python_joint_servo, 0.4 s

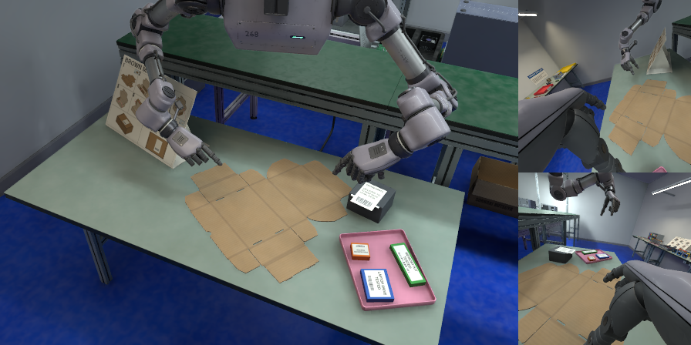R joints -51 40 132 76 -49 -42, 137 -202 187, -24 39 -89, 65 75 15, 71, tips 15 -12 123, 26 104 124, 5 43 74, -11 40 66, -27 38 59. L joints 1 43 130 88 -96 -33, 336 247 348, -20 -10 -97, -19 98 -6, 71, tips 15 12 123, 26 -104 124, 5 -43 74, -11 -40 67, -27 -38 59. Torso joints 657. Base. Camera 1250 108 1112, -75 -9 -65, -14 99 1
right.servo_j([-0.893, 0.695, 2.308, 1.333, -0.856, -0.733])
right.gripper.move(0.071)
right.move_thumb(0.015, -0.012, 0.123)
right.move_index(0.026, 0.104, 0.124)
right.move_middle(0.005, 0.043, 0.074)
right.move_ring(-0.011, 0.040, 0.066)
right.move_little(-0.027, 0.038, 0.059)
left.servo_j([0.018, 0.748, 2.275, 1.538, -1.675, -0.575])
left.gripper.move(0.071)
left.move_thumb(0.015, 0.012, 0.123)
left.move_index(0.026, -0.104, 0.124)
left.move_middle(0.005, -0.043, 0.074)
left.move_ring(-0.011, -0.040, 0.067)
left.move_little(-0.027, -0.038, 0.059)
torso.move(0.657)
base.move(0.000, 0.000, 0.000)

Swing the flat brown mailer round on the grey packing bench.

right.servo_j([-0.894, 0.694, 2.309, 1.330, -0.857, -0.732])
right.move_middle(0.005, 0.043, 0.075)
right.move_little(-0.027, 0.037, 0.060)
left.servo_j([0.013, 0.754, 2.277, 1.540, -1.666, -0.576])
left.move_middle(0.005, -0.043, 0.075)
left.move_little(-0.027, -0.037, 0.060)
base.move(0.036, -0.017, -0.180)
